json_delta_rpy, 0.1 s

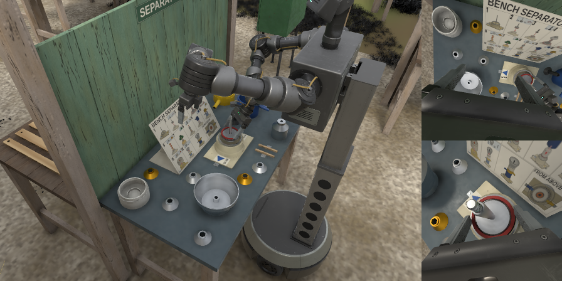R 400 85 121, 33 49 -81, 83 -56 0, 94. L 484 331 368, 17 0 -99, 0 -100 0, 110. Base. Camera -134 1179 1194, 37 -62 -69, -86 -52 0

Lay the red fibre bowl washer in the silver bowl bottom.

{"right": {"position": {"x": 0.0, "y": -0.2, "z": -1.3}, "grip": 0.83}}
